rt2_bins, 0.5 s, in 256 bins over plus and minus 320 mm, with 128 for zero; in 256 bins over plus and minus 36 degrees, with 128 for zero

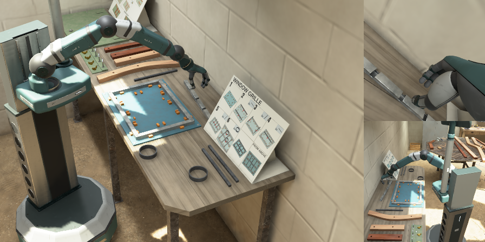R 419 635 90, 8 -3 -100, 41 91 0, 31, tips 15 24 124, 21 69 125, 4 70 126. Base. Camera 1859 -877 1431, -57 56 -60, 70 72 0

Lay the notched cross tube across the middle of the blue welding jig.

0 133 125 111 127 128 124 171 128 128 128 128 128 128 128 128 128 128 128 128
